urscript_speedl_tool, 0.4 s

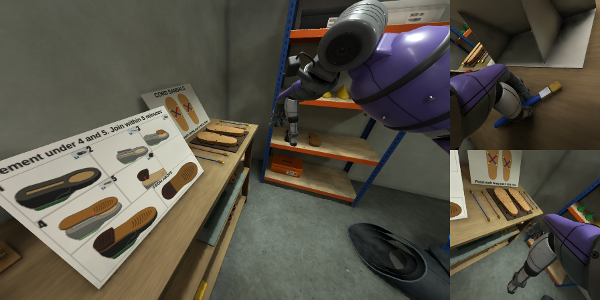R 156 170 375, 0 100 0, -12 0 99, 96, tips 15 -12 123, 21 106 124, 4 106 125, -13 107 122. L -494 400 307, -1 100 4, -91 0 -41, 9, tips 15 -33 124, 25 -57 125, 7 -57 125, -10 -41 58. Base. Camera 415, 0 52 85, 100 0 0

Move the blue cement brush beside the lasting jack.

speedl(in_tool([0.000, 0.000, 0.000, 0.00, 0.00, 0.00]), a=5) # right
rq_move(0) # right
set_thumb([0.000, 0.000, 0.000]) # right
set_index([0.000, 0.000, 0.000]) # right
set_middle([0.000, 0.000, 0.000]) # right
set_ring([0.000, 0.000, 0.000]) # right
speedl(in_tool([-0.001, 0.001, -0.025, 0.00, 0.00, 0.00]), a=5) # left
rq_move(255) # left
set_thumb([0.000, 0.000, 0.000]) # left
set_index([0.000, 0.000, 0.000]) # left
set_middle([0.000, 0.000, 0.000]) # left
set_ring([-0.003, -0.003, -0.006]) # left
set_base([0.000, 0.000, 0.000])
